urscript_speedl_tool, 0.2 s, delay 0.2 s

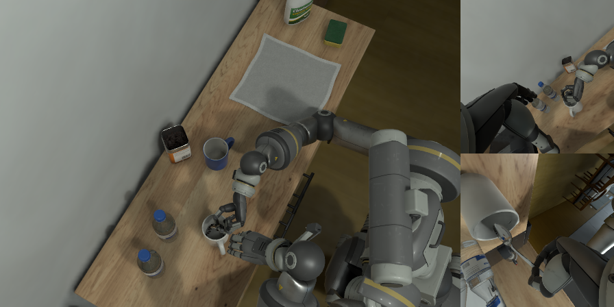R -38 1280 313, -85 6 -52, 50 36 -78, 0, tips 15 32 91, 17 42 91, 6 38 53, -9 36 47, -18 35 43. L 61 1080 217, 0 100 0, 88 0 -47, 81, tips 13 10 103, 18 -89 104, 3 -90 105, -11 -90 102, -24 -88 86. Camera 1470, 0 92 38, 100 0 0

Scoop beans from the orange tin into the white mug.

speedl(in_tool([0.015, -0.174, 0.013, 0.40, 0.29, -0.32]), a=5) # right
rq_move(255) # right
set_thumb([0.000, 0.000, 0.000]) # right
set_index([0.000, 0.000, 0.000]) # right
set_middle([0.000, 0.000, 0.000]) # right
set_ring([0.000, 0.000, 0.000]) # right
set_little([0.000, 0.000, 0.000]) # right
speedl(in_tool([0.000, 0.000, 0.000, 0.00, 0.00, 0.00]), a=5) # left
rq_move(0) # left
set_thumb([0.000, 0.000, 0.000]) # left
set_index([0.000, 0.000, 0.000]) # left
set_middle([0.000, 0.000, 0.000]) # left
set_ring([0.000, 0.000, 0.000]) # left
set_little([0.000, 0.000, 0.000]) # left
